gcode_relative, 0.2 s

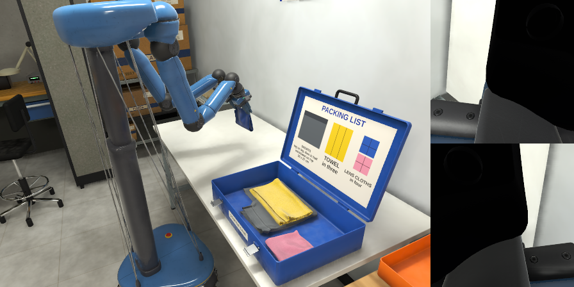R 572 -121 285, 47 0 -88, 88 0 47, 5. L 572 -4 287, 47 1 -88, -88 -1 -47, 6. Base. Camera -426 -1337 850, 48 76 -43, 83 -56 -7

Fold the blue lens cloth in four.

T1 G91 G1 X0.0 Y0.0 Z0.0 A0.0 B0.0 C0.0 S0.0
T2 G91 G1 X0.0 Y0.0 Z0.0 A0.0 B0.0 C0.0 S4.5
